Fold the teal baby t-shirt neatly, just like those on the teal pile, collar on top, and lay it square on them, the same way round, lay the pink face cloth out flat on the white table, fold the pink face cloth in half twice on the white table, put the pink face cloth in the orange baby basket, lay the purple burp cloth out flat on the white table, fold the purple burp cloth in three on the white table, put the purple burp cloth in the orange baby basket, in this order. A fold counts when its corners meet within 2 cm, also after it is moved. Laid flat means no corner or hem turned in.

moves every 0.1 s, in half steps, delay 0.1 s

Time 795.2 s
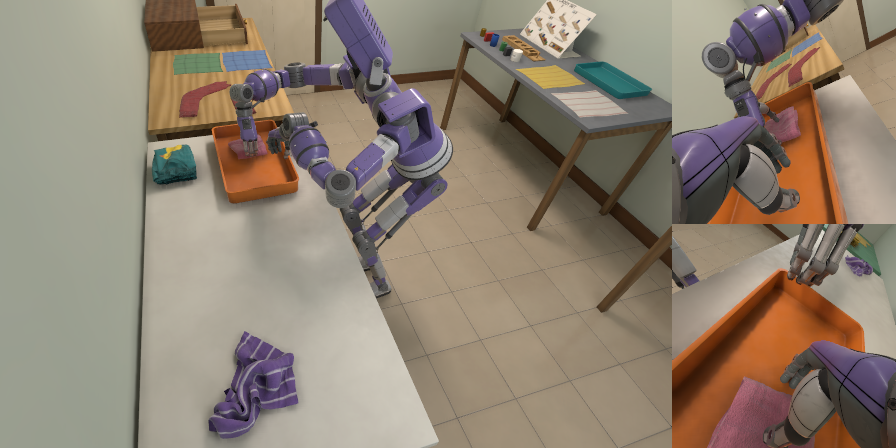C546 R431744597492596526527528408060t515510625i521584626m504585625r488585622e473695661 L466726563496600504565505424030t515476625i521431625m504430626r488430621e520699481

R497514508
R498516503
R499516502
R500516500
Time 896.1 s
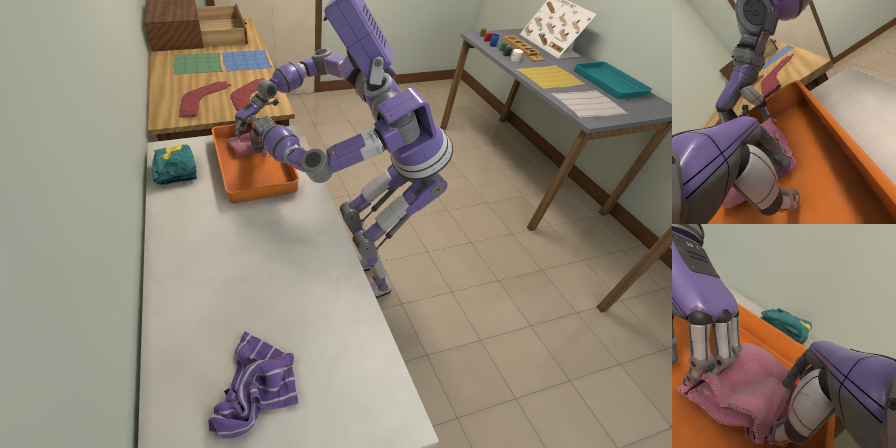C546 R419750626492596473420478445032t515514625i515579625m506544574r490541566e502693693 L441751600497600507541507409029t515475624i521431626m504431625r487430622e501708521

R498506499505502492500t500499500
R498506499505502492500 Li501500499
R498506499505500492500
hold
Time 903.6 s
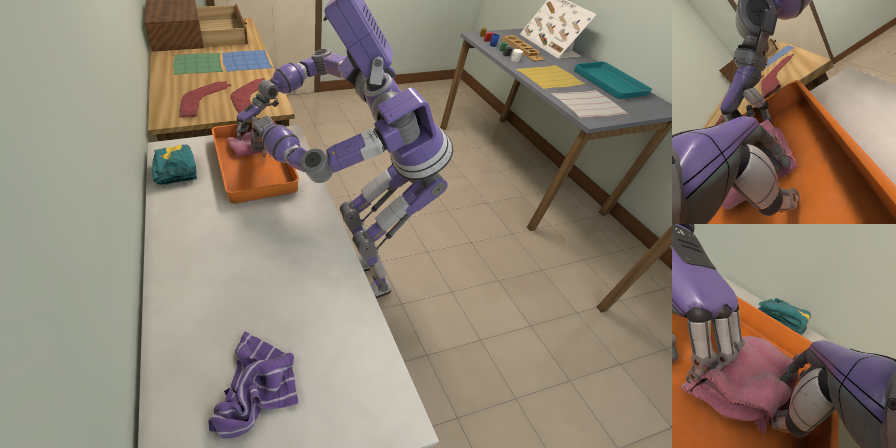C546 R420752626495597477415483450020t515528624i521583625m506543573r490541565e502693693 L441751600497600507541507409029t515475624i521431626m504431626r487430621e501708521

Lr500500501
hold
Rt498489501i500508500 Lm500500499
Rt498486501
Lm499500500
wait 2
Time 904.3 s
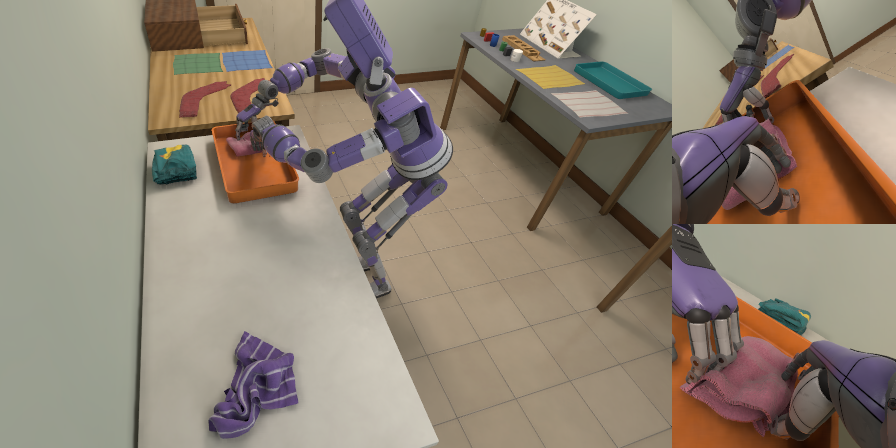C546 R420751626495597476415483450030t514521624i521590626m506543573r490541565e502693693 L441751600497600507541507409029t515475624i521431626m504431625r487430622e501708521

hold
Lm500499500
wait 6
Lm500499500
Lr500500499
hold
Rt499495500
hold
Lr500500501
L499502497
L501502496
L500502493
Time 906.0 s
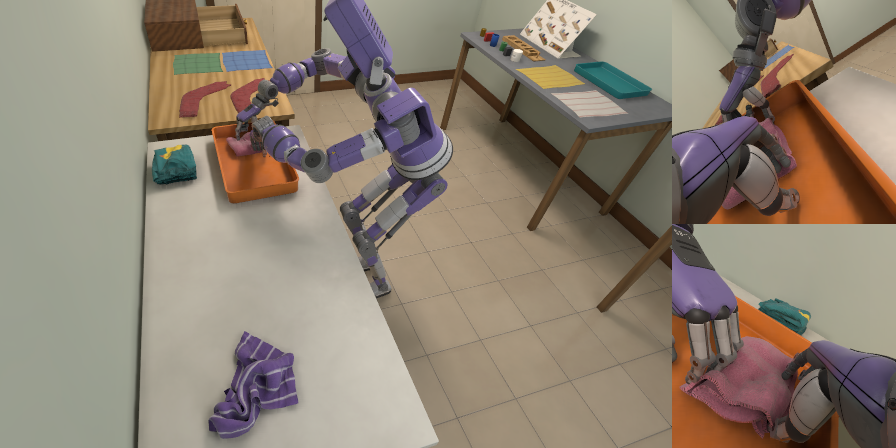C546 R420751626495597476415483450032t514520624i521590625m506543573r490541565e502693693 L441752600497600507541507409030t515475624i521431626m504430625r487430622e501709521

L500502493m500501500
L500502493
L502502494
hold
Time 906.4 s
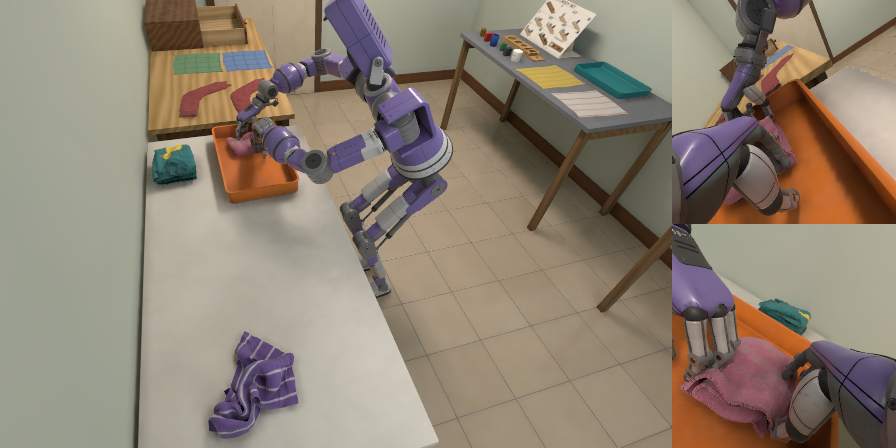C546 R420752626495597476415483450032t514520624i521590625m506543573r490541565e502693693 L441752599497600507541507409030t515475624i521431626m504431625r487430622e501709520

L501500498499502502500
hold
hold
hold
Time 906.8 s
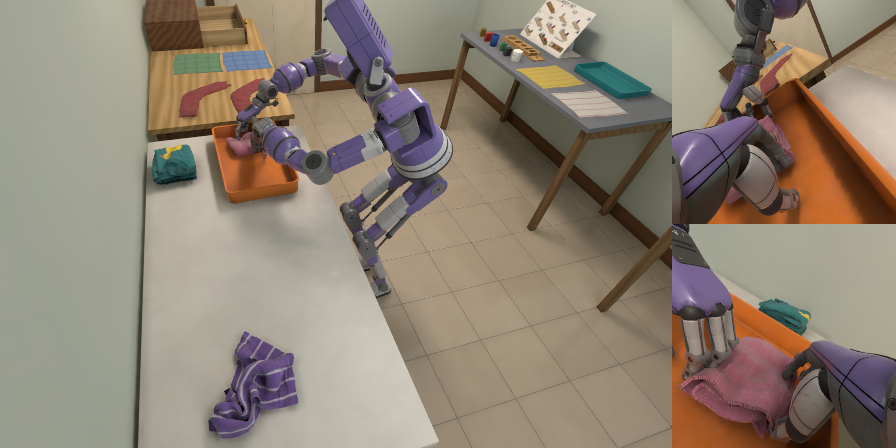C546 R420751626495597477415483450032t514520624i521590625m506543573r490541565e502693693 L441752598497600506541507409029t515475624i521431626m504431625r487430622e501709519

R500500500502500497500 L500498500
R499496502503500495500 L500496500499498497500
R499492502505500496500 L499494497
R499488502505500496500 L502490494
R498486503504496498500 L502486489
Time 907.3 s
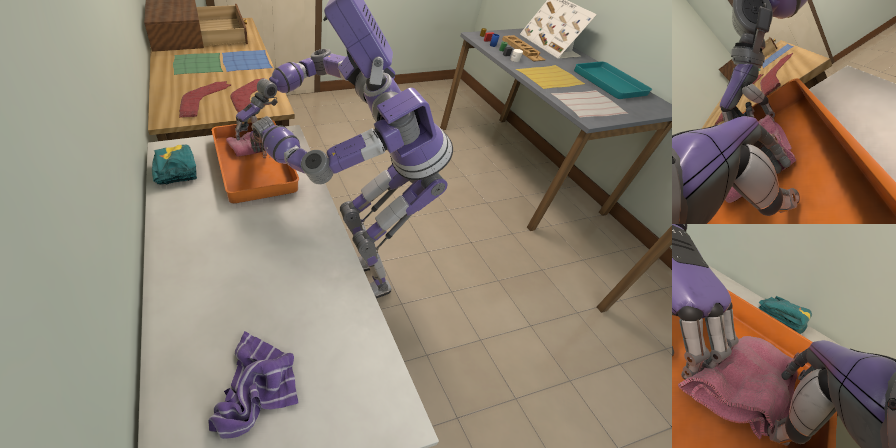C546 R420751627497598479415487449036t513516624i521591625m506543573r490541565e501693693 L441751598498600506541506409029t515475624i521431626m504431625r487430622e501708519

R494486506503492499500 L504480486
R492488509501488503500 L505478482
R493488507499488504500 L506476480
R493490507499488504500 L506476480
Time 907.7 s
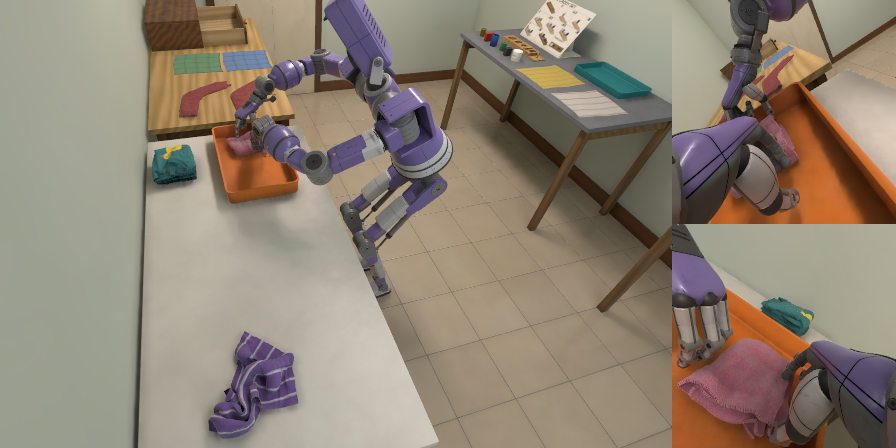C546 R419748628499598480417488445036t513515624i521591625m506543573r490541565e500692692 L442748595498600506541506409029t515475624i521431626m504431625r487430622e501707516

R496492502501492503500 L504486486
L502496494500500500500
R498500499
hold
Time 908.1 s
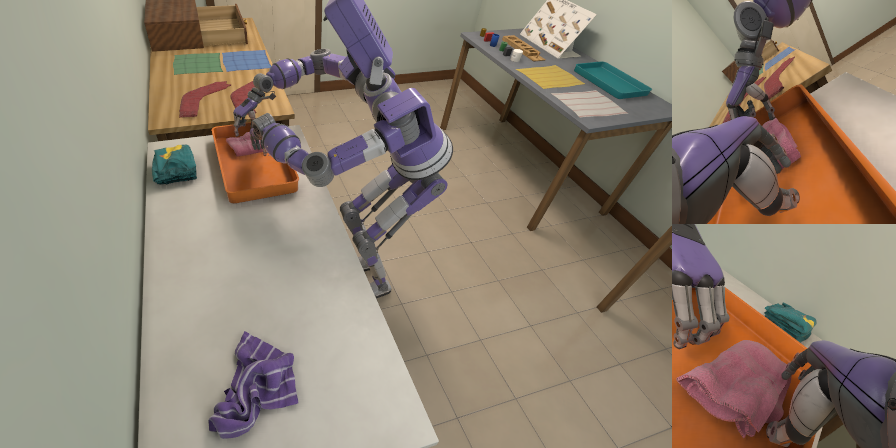C546 R418747628498598480421486440037t513515624i521591625m506543573r490541565e500692692 L443744592498600506541507409029t515475624i521431626m504431625r487430622e502706513

R500500500
hold
R500500500
R497498501500498500500
R493496500501496498500
R486492500504494498500
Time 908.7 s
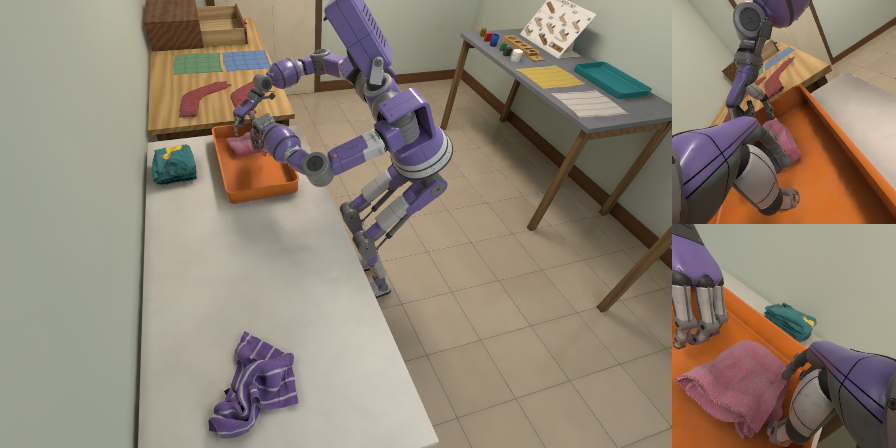C546 R418746629498598480422486439037t513515624i521591625m506543573r490541565e500693692 L443744592498600506541506409029t515475624i521431626m504431625r487430622e502706513

R479488499507492497500
R477482499507490497500
R474482500508488495500
R474482500508488495500
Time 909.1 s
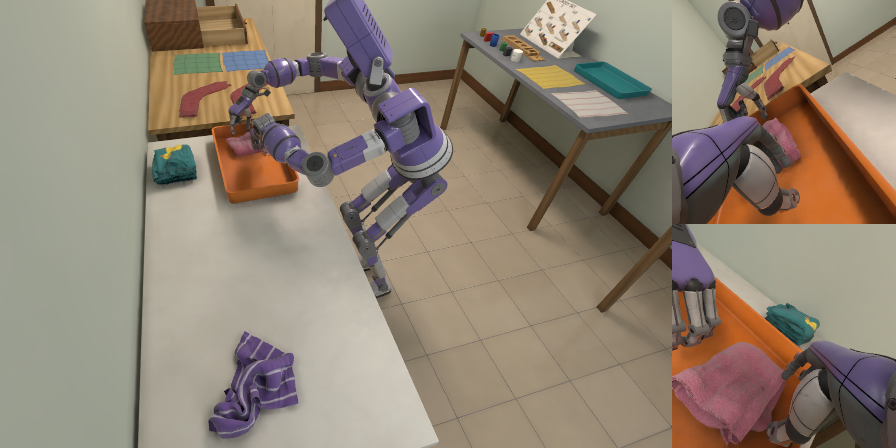C546 R414744629501599484425491434037t513515624i521591625m506543573r490541565e496694689 L443744592498600506541506409029t515475624i521431626m504431625r487430622e502706513

R475482498508488495500
R481486500507492497500
R486490500506494499500
R493496500503496499500
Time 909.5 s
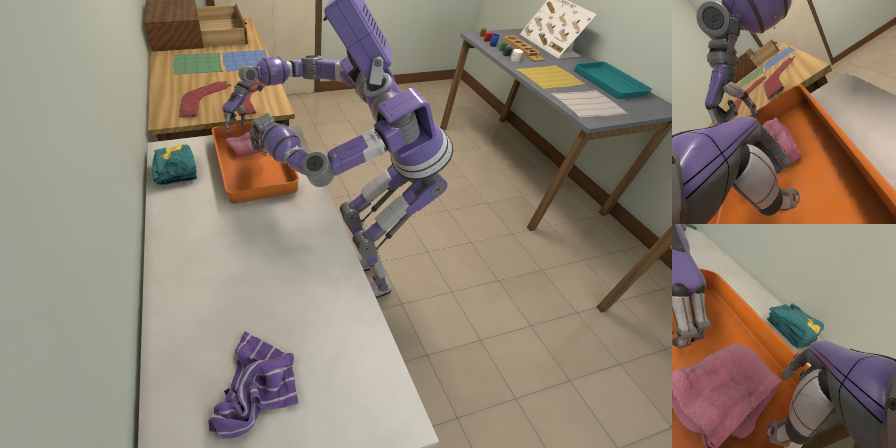C546 R409740629505599490430496429037t513515624i521591625m506543573r490541565e490695683 L443744592498600506541506409029t515475624i521431626m504431625r487430622e502706513

hold
hold
R500498500499496502500
R502498501496490502500
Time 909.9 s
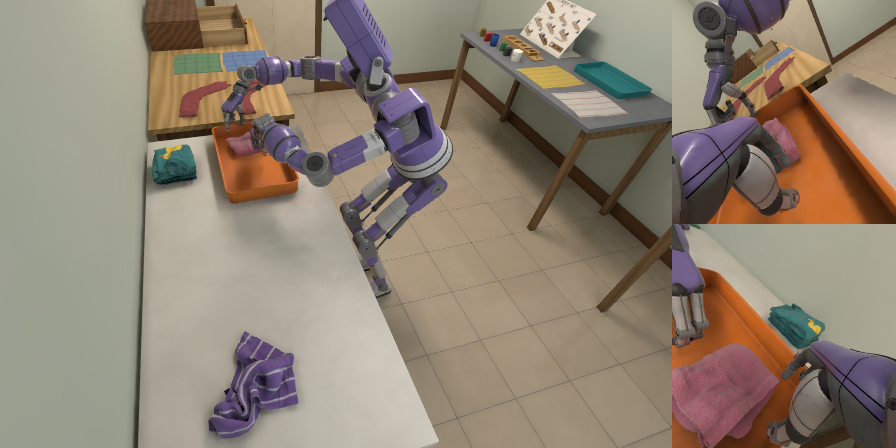C546 R409740629505599490431497427037t513515624i521591625m506543573r490541565e488695682 L443744592498600506541506409029t515475624i521431626m504431625r487430622e502706513

R503498499493484503500
R503498499492478505500
R504496501490474505500
R504494501488470504500
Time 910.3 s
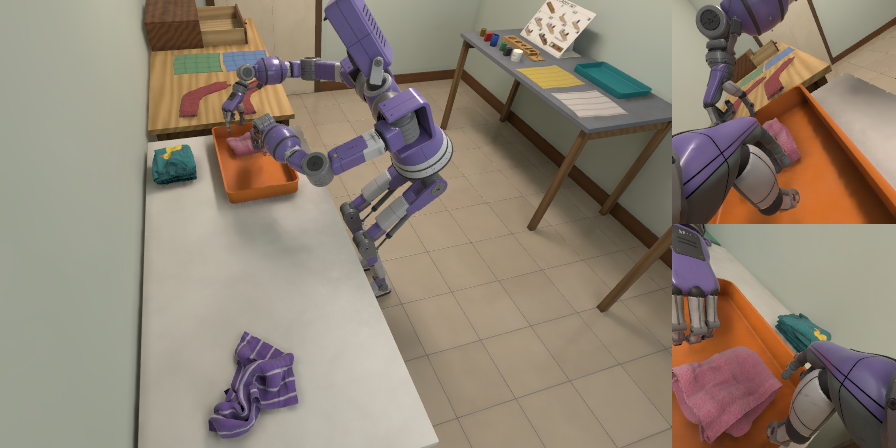C546 R409739628504599486442491419037t513515624i521591625m506543573r490541565e488696681 L443744592498600506541506409029t515475624i521431626m504431625r487430622e502706513

R504496501486468503500
R506494499486468503500
R504496501487468501500
R504496501487468501500
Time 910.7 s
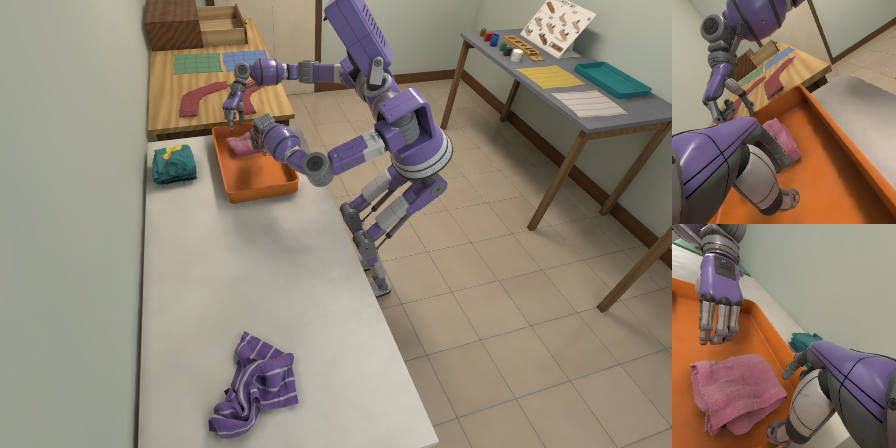C546 R410738628506597478461482410037t513515624i521591625m506543573r490541565e486699678 L443744592498600506541506409029t515475624i521431626m504431625r487430622e502706513

R503496499488472500500
R503496499490476501500
R503496499493480500500
R502498501496486499500
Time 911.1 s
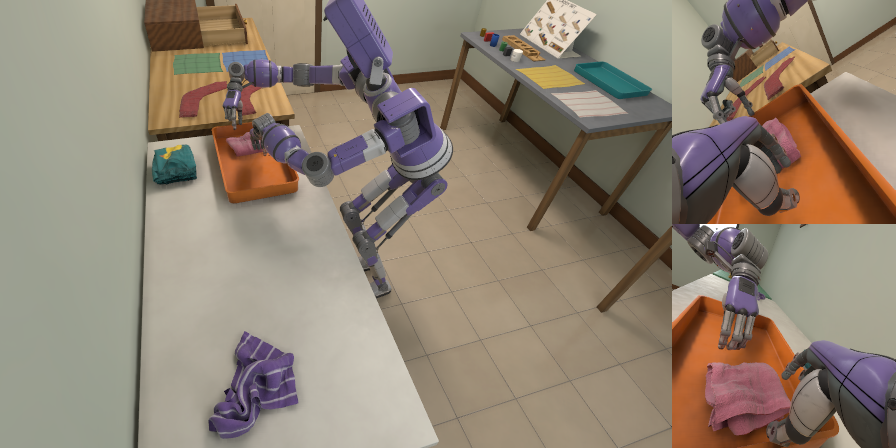C546 R411737628510595471480474406037t513515624i521591625m506543573r490541565e481699671 L443744592498600506541506409029t515475624i521431626m504431625r487430622e502706513

hold
hold
hold
L495496504
L488492507498500499500
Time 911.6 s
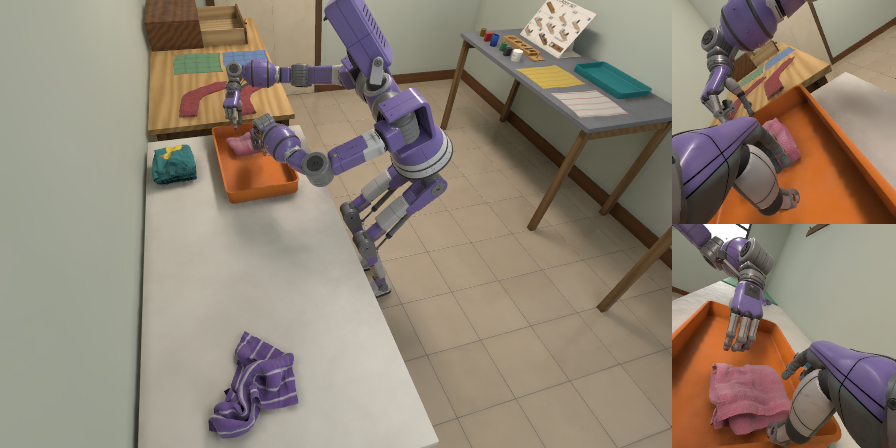C546 R412737628512595470484472405037t513515624i521591625m506543573r490541565e478699668 L443744592498600506541506409029t515475624i521431626m504431625r487430622e502706513

L481486511
L476486515497500501500
L469488515497500501500
L465492518
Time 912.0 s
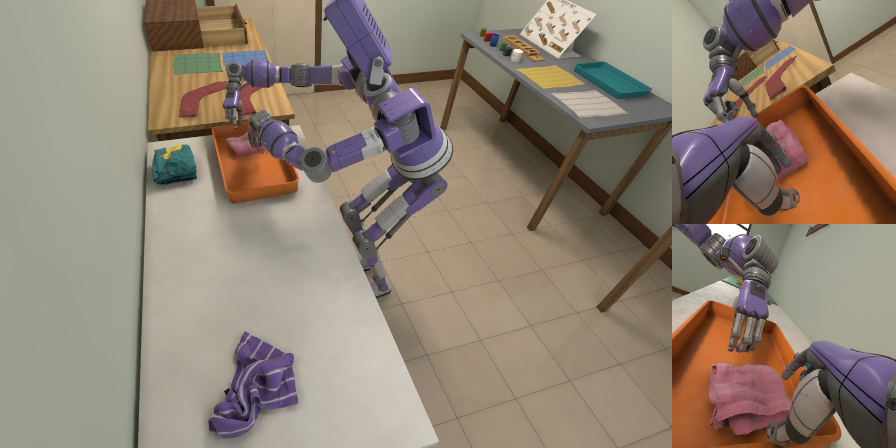C546 R412737628512595470484472405037t513515624i521591625m506543573r490541565e478699668 L439742594498600505541505409029t515475624i521431626m504431625r487430622e500704517

L462498518498500499500e482472543
L463504517e484468540
L472512510e489478528
L482522505e495492518
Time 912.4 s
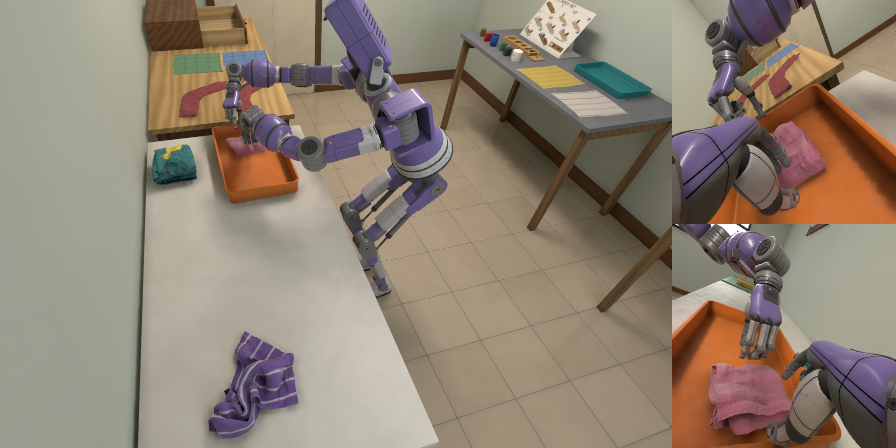C546 R411737628512595470484472405037t513515624i521591625m506543573r490541565e479698668 L432742598499600503541504409029t515475624i521431626m504431625r487430622e496698526

L490530501e499498509
L496530499e499500504
L500528500
L500522500e500500500
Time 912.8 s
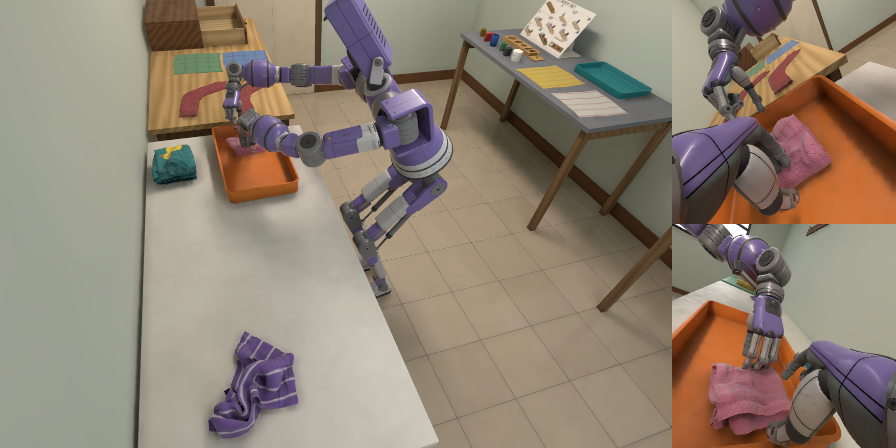C546 R412737628512595470484472405037t513515624i521591625m506543573r490541565e479698668 L429747598499600503541504409029t515475624i521431626m504431625r487430622e495697529

L501514498
hold
hold
hold
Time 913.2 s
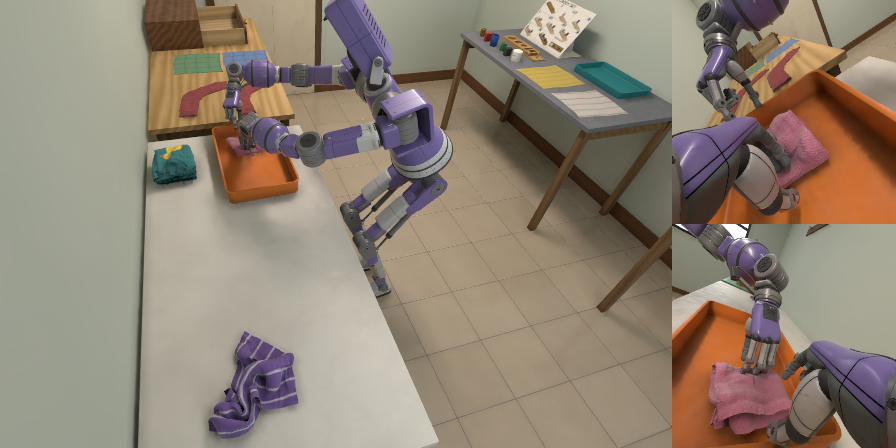C546 R412737628512595470484472405037t513515624i521591625m506543573r490541565e478699668 L429750598498600504541504409030t515475624i521431626m504430625r487430622e495697529

hold
L502502497r500500499
L502500494
L502500489i501500499e498490489
L503502488e500494486
L504502483
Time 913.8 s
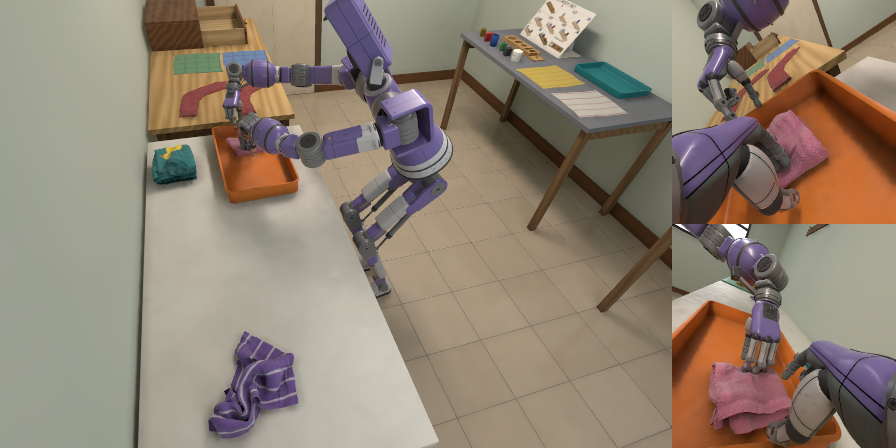C546 R412737628512595470484472405037t513515624i521591625m506543573r490541565e478699668 L429749597498600504541504409030t515475624i521431625m504430625r487430621e495697527

L505502482r500500501
L503500481498500499500i499500501
L503500481m500501500
L502500482
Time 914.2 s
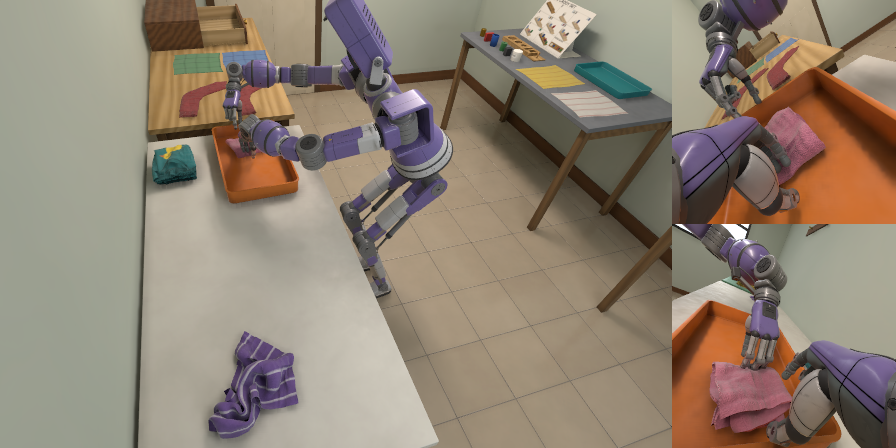C546 R412737628512595470484472405037t513515624i521591625m506543573r490541565e479699668 L430750594499600503541503409030t515475624i522430625m504430625r487430622e496697524

L504500483
L504500483
L504500486
L502500489
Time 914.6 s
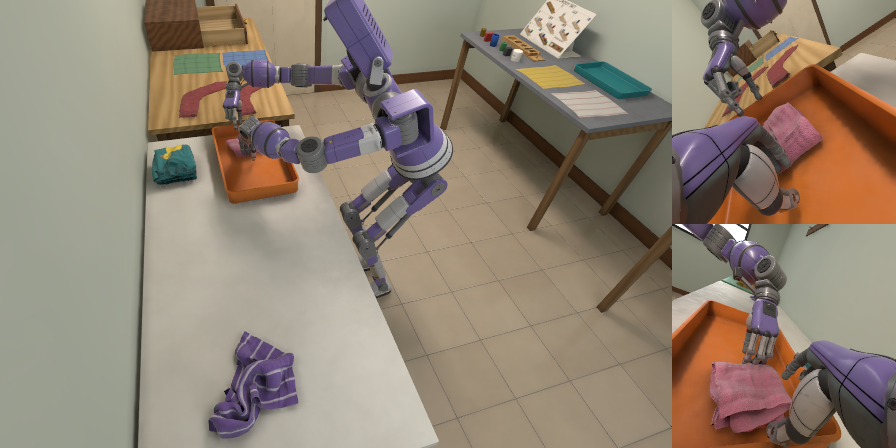C546 R412737628512595470484472405037t513515624i521591625m506543573r490541565e479699668 L431750590499600503541503409029t515475624i521431626m504431625r487430622e496697520

L502500494
hold
hold
L500500500
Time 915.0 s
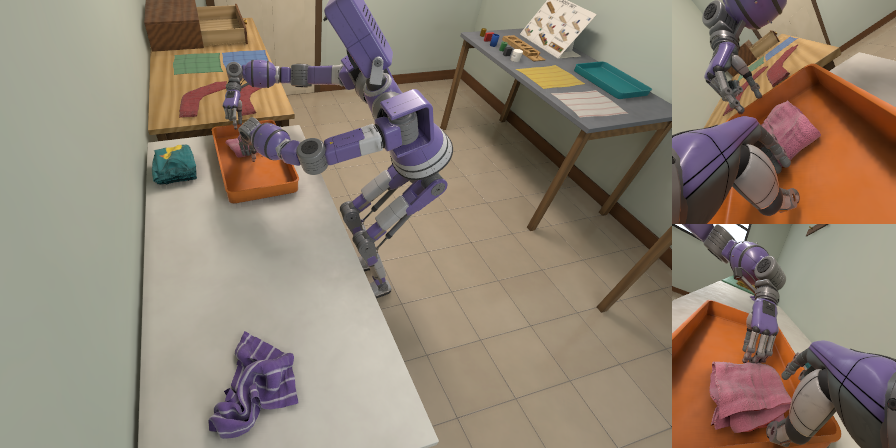C546 R412737628512595470484472405037t513515624i521591625m506543573r490541565e479699668 L431750589499600503541503409029t515475624i521431626m504431625r487430622e497697519

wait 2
R506492502502502501500 L501490498500498500500
R514482504503506502500 L501478496502496501500
R523474508505510503500 L502464494503490502500
R530470510507514504500e543484562 L503458495503486502500
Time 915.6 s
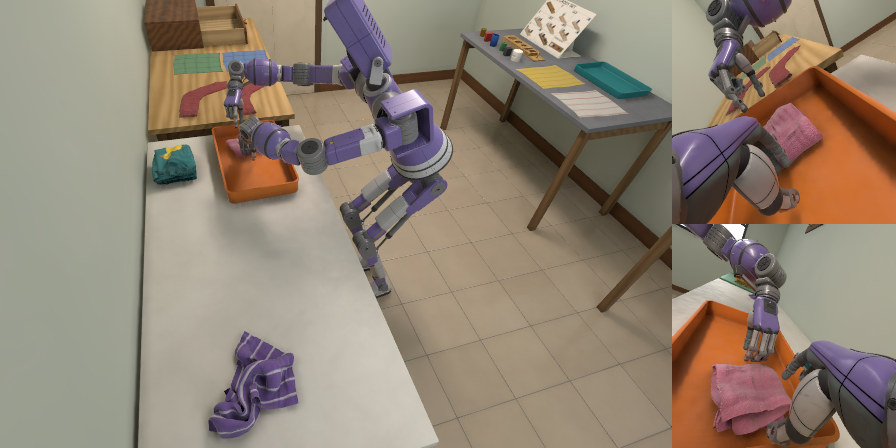C546 R413735629510595472482474405037t513515624i521591625m506543573r490541565e481699671 L431747588498600504543504410029t515475624i521431626m504431625r487430622e497696517

R536474511508516503500 L502458497502484501500
R541480510509516504500 L503460499502480501500
R544486509508518505500 L503464502502476501500
R544488509508518505500 L505466503502476501500e499470483
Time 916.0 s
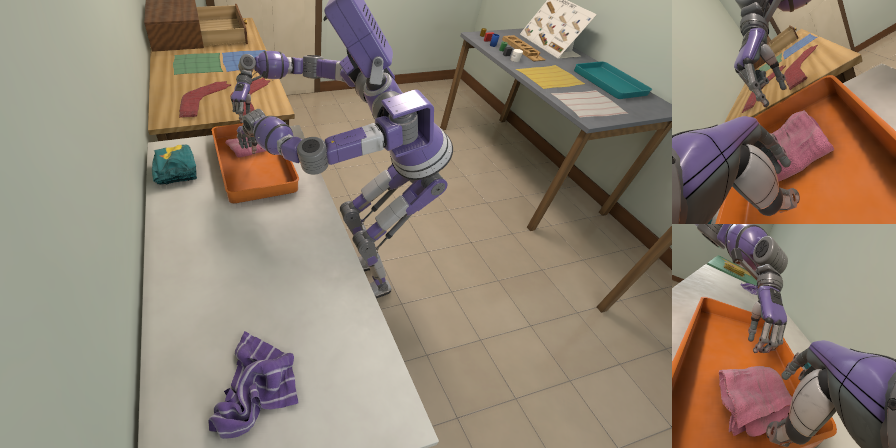C546 R421730631504597478472480406037t513515624i521591625m506543573r490541565e491695684 L432738588497600505555506417029t515475624i521431626m504431625r487430622e497692513

R541490507508516505500 L507472504502474501500
R541492507510514507500 L506474506502472501500
R537494505508512505500 L506482509500474500500
R531496504507510504500 L506488509500476500500
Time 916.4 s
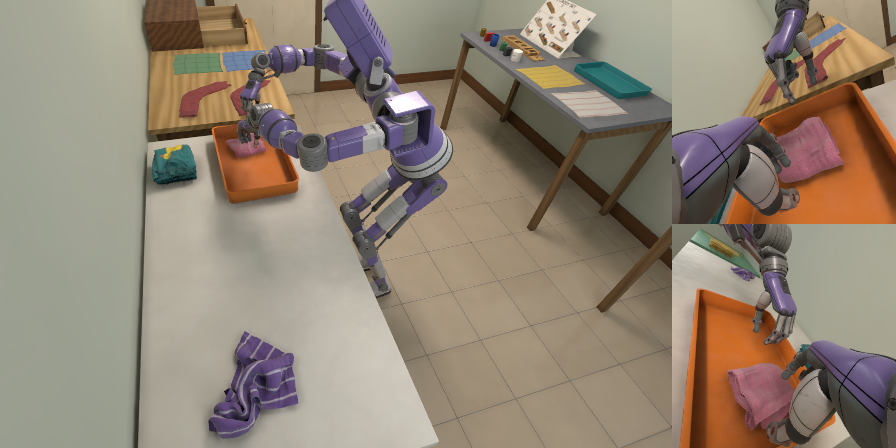C546 R429728633497599484462484409037t513515624i521591625m506543573r490541565e502688694 L433732589495600505570507429029t515475624i521431626m504431625r487430622e497687510

R523498501505508503500 L506496509500482500500
R516500501503504502500 L504498505500488500500
R509500501 L501500503500492500500
hold
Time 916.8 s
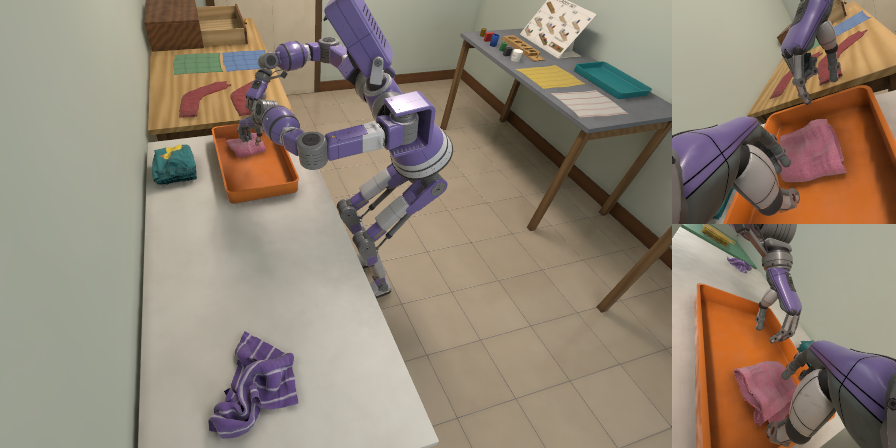C546 R433728633494599488458487410037t513515624i521591625m506543573r490541565e507682698 L434731590494600504578507437029t515475624i521431626m504431625r487430622e497685510

hold
hold
B500498500
B501493500
B502486499
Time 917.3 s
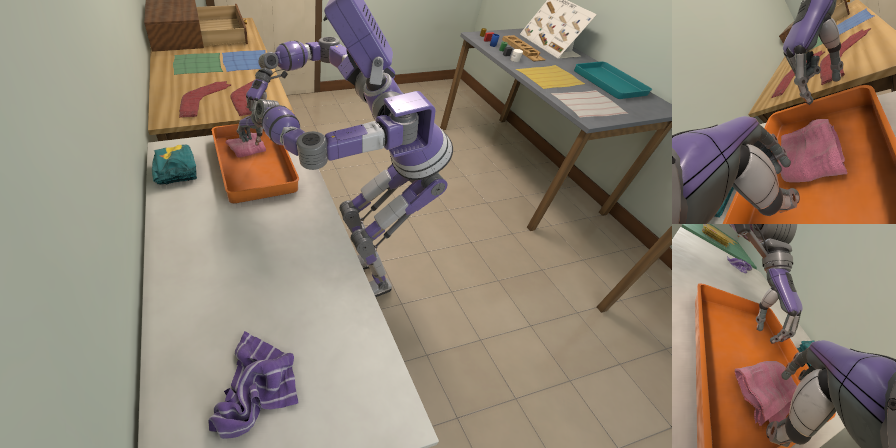C546 R434727633495599488458487410037t513515624i521591625m506543573r490541565e508681699 L434731590494600504578507438029t515475624i521431626m504431625r487430622e497685511

R499502502 B503479498
B504474498
B505469498
B506466498
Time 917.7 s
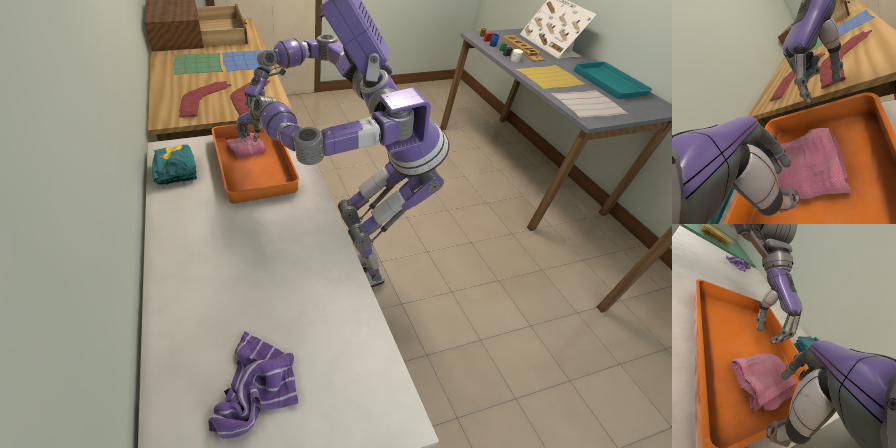C546 R430727641494599488457486411037t513515624i521591625m506543573r490541565e505681706 L430731598494600504578507438029t515475624i521431626m504431625r487430622e493685518

B506465498
B506466498
B505468498
B504473498
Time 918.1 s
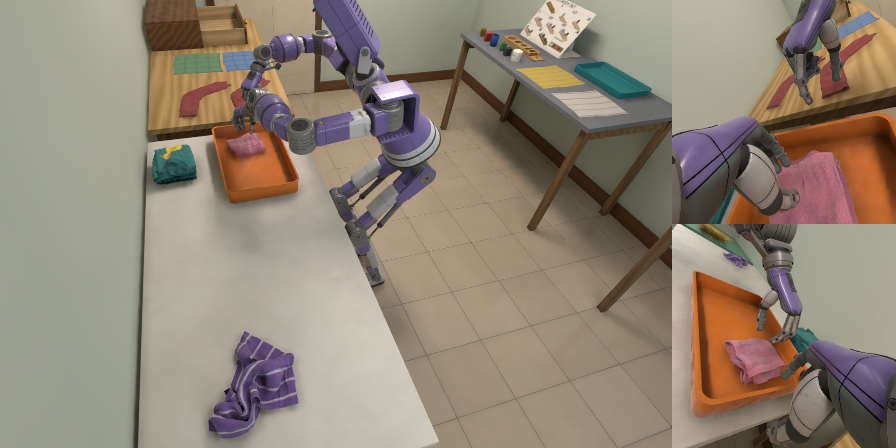C546 R424728655494599488457486411037t513515624i521591625m506543573r490541565e499681719 L424731612494600504578507437029t515475624i521431626m504431625r487430622e486685531

B503478498
B502485499
B501492500
hold
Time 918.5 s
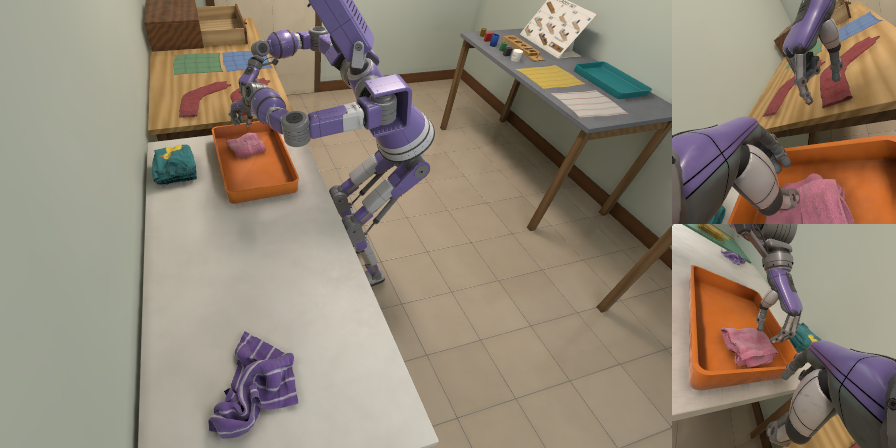C546 R420728665494599488456486411037t513515624i521591625m506543573r490541565e495681729 L420731622494600504577507437029t515475624i521431626m504431625r487430622e482685541

L502498497
hold
hold
hold
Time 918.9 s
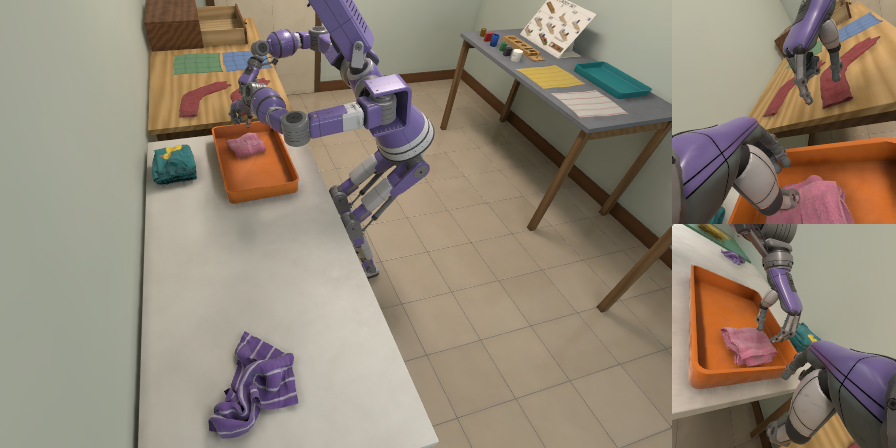C546 R420727664494599488456486411037t513515624i521591625m506543573r490541565e495681729 L420731622494600504577507437029t515475624i521431626m504431625r487430622e482685541

hold
Lt501504501i500501500m500502500r500501500
Lt511522500i501506500m500509499r499508500
Lt511524501i501511498m500513495r500513496
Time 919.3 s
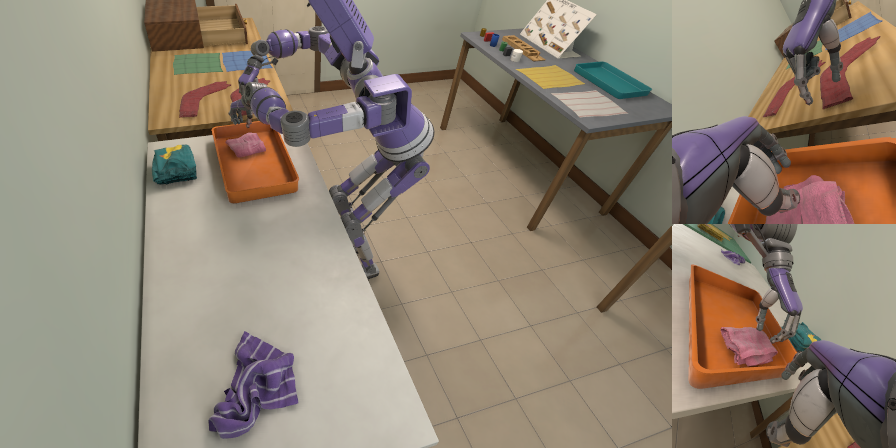C546 R420727665494599488456486411037t513515624i521591625m506543573r490541565e495681729 L420731622494600504577507437031t516477624i521431626m504432625r487431622e482685541

Lt511521500i500512497m501513494r500513496
Lt511513499i499512497m501512494r501513495
Lt512510498i499510497m501512493r502512494
Lt512506497i499510497m500511492r502511493
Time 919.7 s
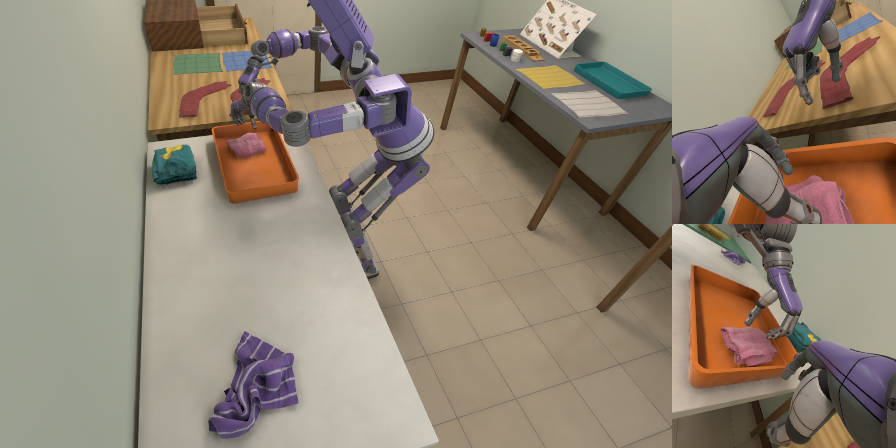C546 R420727665494599488456486411037t513515624i521591625m506543573r490541565e495681729 L420731622494600504577507437041t531503625i521446623m505449619r488447617e482685541

Lt512503497i500508497m500511492r502511493
Lt513501497m500510491r501510492
Lt511500497m499509490r501510492
Lt511499497m500509491r500509491
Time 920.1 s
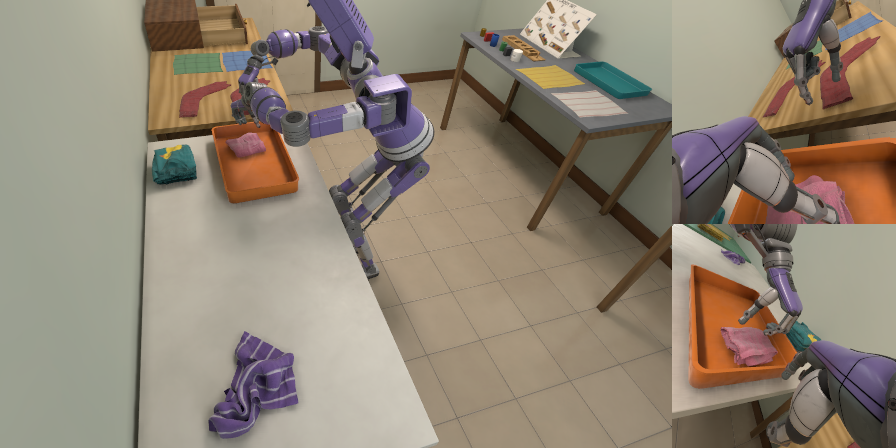C546 R420727665494599488456486411037t513515624i521591625m506543573r490541565e495681729 L420731622494600504577507437035t547508621i521455620m505463608r490461607e482685541

Lt512499496m500508490r501508491
Lt510500496m501507490r501508490
Lt511499495m501505491r502507490
L496502502500498500500t511499495m500502493r501506490
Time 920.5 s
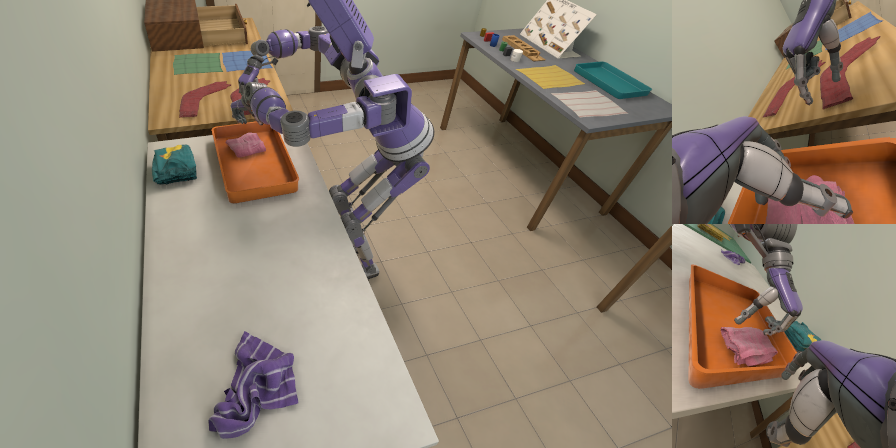C546 R420727665494599488456486411037t513515624i521591625m506543573r490541565e495681729 L420731622494600504577507437028t561507616i521455619m505472595r491472595e482685541

L494504506500494500500t510499495m500501495r501504491
L489508510500490500500t510498495m500500495r500502493
L485512512500486500500t510498494m500500495r500501495
L481514514498482499500t508498495m500499496r500500495
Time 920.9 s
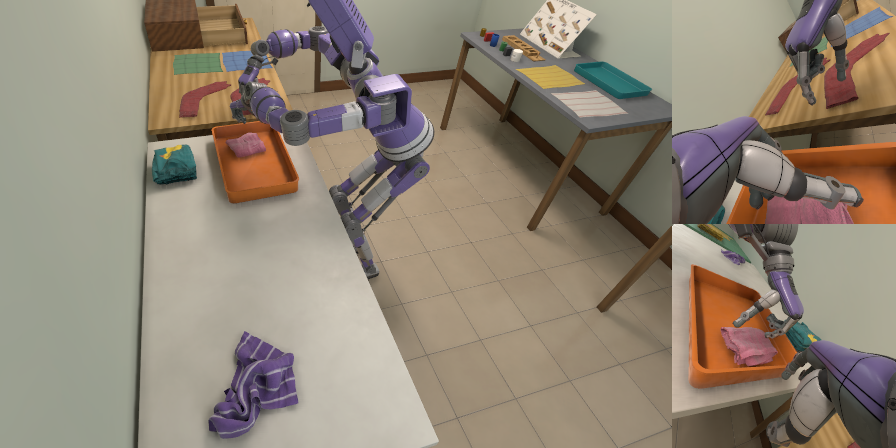C546 R420727665494599488456486411037t513515624i521591625m506543573r490541565e495681729 L418732623494600504580507441026t574506610i521455619m505474588r492477585e481686543

L482516517499480497500t509498494m500499496r500499496
L482514517499480497500t509497493m500499496r500499496
L484512513500484500500t508498494m500499496r500499496
L489510510499488502500t508497494m500498496r500499496
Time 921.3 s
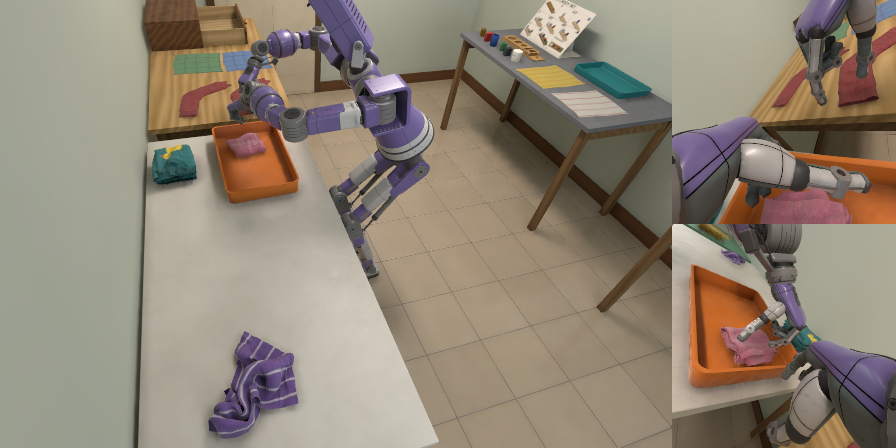C546 R420727665494599488456487411037t513515624i521591625m506543573r490541565e495681729 L414735626495600503588505452024t586503602i521455619m505473582r492476579e479687549

L491508506500492500500t508497493m500498496r500499496
Lt508497493m500498496r500499496
L497500501500498500500t507497493m500498496r500498496
L500500500t506498494m500498496r500498497
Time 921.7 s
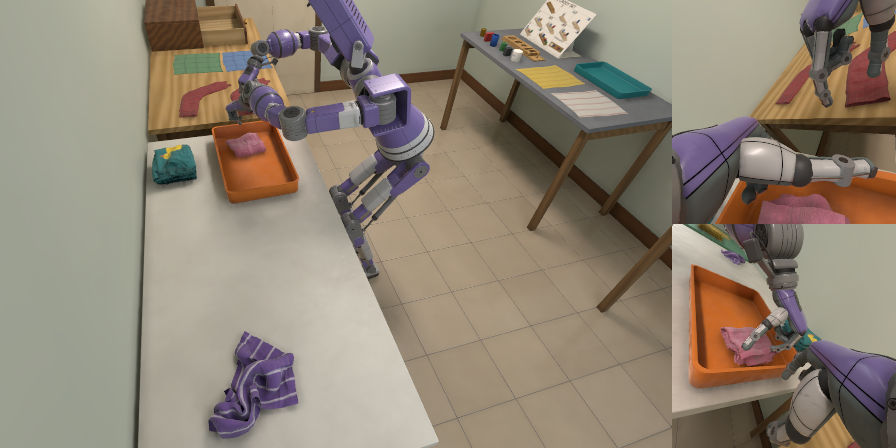C546 R420727665494599488456486411037t513515624i521591625m506543573r490541565e495681729 L413737628495600503590505457021t596499594i521455619m505470577r492475574e479688553

Lt506497493m500498496r500498497
Lt506497493m500498496r500498497
Lt506497493m500498497r499498497
Lt506497493m500498497r499498497
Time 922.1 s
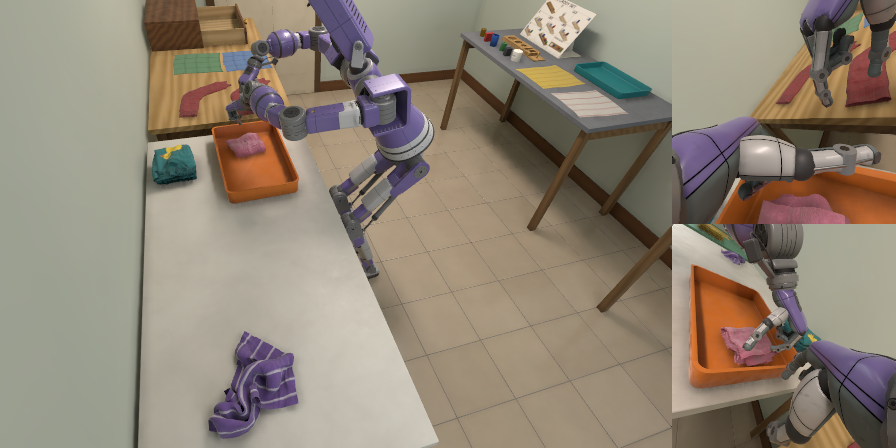C546 R420727665494599488456486411037t513515624i521591625m506543573r490541565e495681729 L413737628495600502590505457019t604495585i521455619m505467572r492472569e479688553

Lt506496491m500497497r499498497
Lt507495489m500497497r500498497
Lt506494488m500497497r500498497
Lt506495489m500497497r500498497
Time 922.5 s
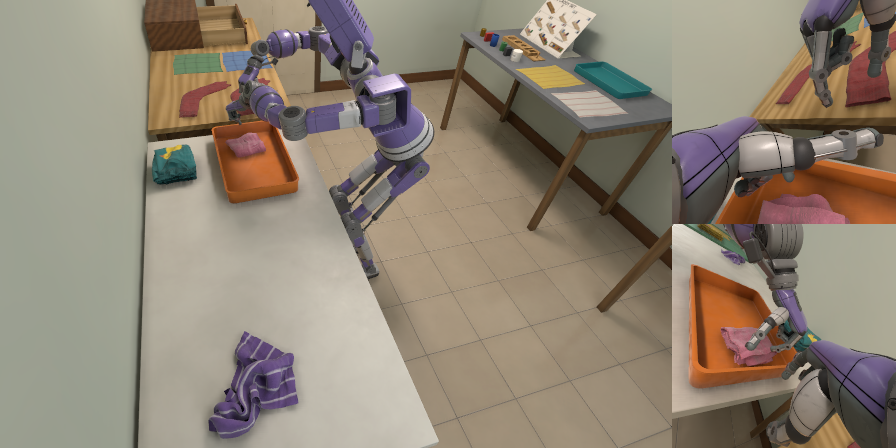C546 R420727665494599488456486411037t513515624i521591625m506543573r490541565e495681729 L413737628495600503590505457016t612490574i521455619m505464568r491469566e479688553

Lt504496491m500497497r500497497
Lt500491497m500497498r500497497
Lt496484503r500497497
Lt490472510r499497498
